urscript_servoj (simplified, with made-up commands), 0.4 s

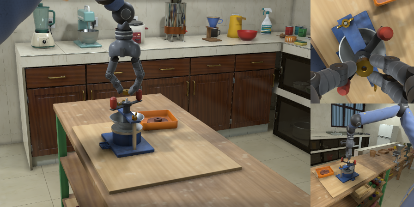R joints 141 19 -125 107 -61 39 -154, 710 -44 229, 3 0 -100, 84 -54 3, 19, tips 0 -20 175, 15 21 178, -15 22 178. Torso joints 549. Base. Camera 207 -1338 616, 41 86 -30, 90 -43 2
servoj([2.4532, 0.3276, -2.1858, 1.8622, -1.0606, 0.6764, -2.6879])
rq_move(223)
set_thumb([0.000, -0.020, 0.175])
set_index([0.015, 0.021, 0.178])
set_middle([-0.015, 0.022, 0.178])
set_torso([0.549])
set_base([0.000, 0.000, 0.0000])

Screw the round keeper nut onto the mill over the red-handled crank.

servoj([2.4488, 0.3208, -2.1868, 1.8653, -1.0624, 0.6682, -2.6835])
rq_move(248)
set_thumb([0.000, -0.012, 0.173])
set_index([0.015, 0.013, 0.175])
set_middle([-0.015, 0.016, 0.176])
set_base([0.000, 0.000, -0.0001])
